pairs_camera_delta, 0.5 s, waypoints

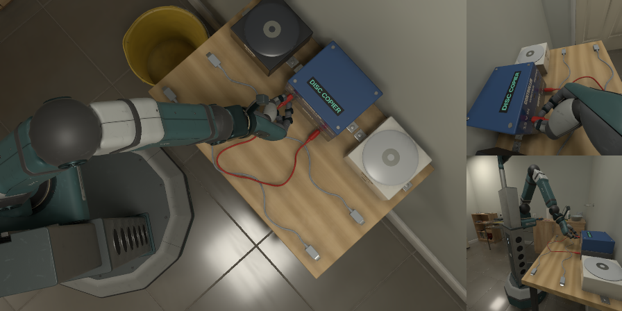R 114 -117 1298, 40 -67 62, 51 73 46, 0, tips 15 37 123, 17 58 125, 7 45 63. Base. Camera 1373, 1 -10 -100

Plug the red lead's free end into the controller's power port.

position x=+4 y=-6 z=+4 rotation rx=+0.0 ry=+0.1 rz=+0.0 thumb thumb_x=+5 thumb_y=+19 thumb_z=-7 index index_x=+3 index_y=-21 index_z=-9 middle middle_x=+0 middle_y=+0 middle_z=+0 | base forward=+0 left=+0 turn_left=+0.0
